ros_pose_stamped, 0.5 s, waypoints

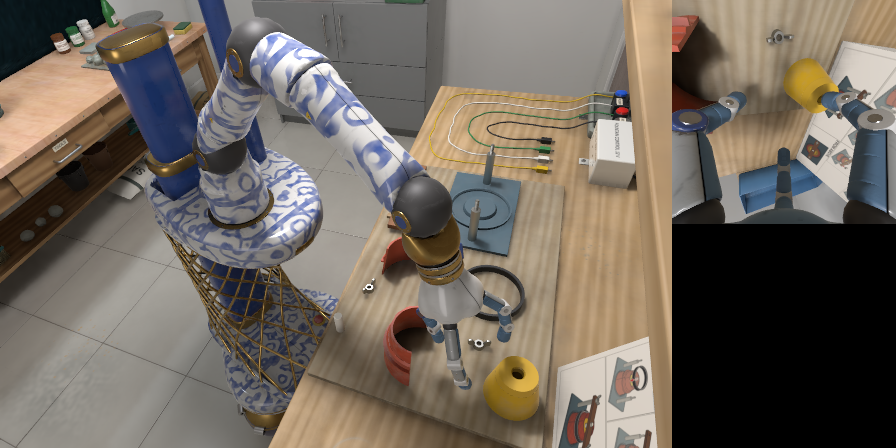R 681 -31 968, 36 -2 -93, 93 -5 36, 94, tips 0 -55 147, 48 27 146, -48 27 146. Base. Camera 814 -357 1572, -54 46 -70, 73 68 -12
pose: {position: {x: 0.6810, y: -0.0310, z: 0.9677}, orientation: {x: 0.712, y: 0.678, z: 0.128, w: 0.133}}
gripper: {position: 0.0940}
thumb: {thumb_x: 0.0000, thumb_y: -0.0552, thumb_z: 0.1468}
index: {index_x: 0.0476, index_y: 0.0273, index_z: 0.1462}
middle: {middle_x: -0.0477, middle_y: 0.0273, middle_z: 0.1462}
base: {forward: 0.0000, left: 0.0000, turn_left: 0.000}

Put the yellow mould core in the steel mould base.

pose: {position: {x: 0.7363, y: -0.0033, z: 0.9682}, orientation: {x: 0.695, y: 0.692, z: 0.135, w: 0.141}}
gripper: {position: 0.0944}
index: {index_x: 0.0480, index_y: 0.0275, index_z: 0.1462}
middle: {middle_x: -0.0480, middle_y: 0.0275, middle_z: 0.1462}
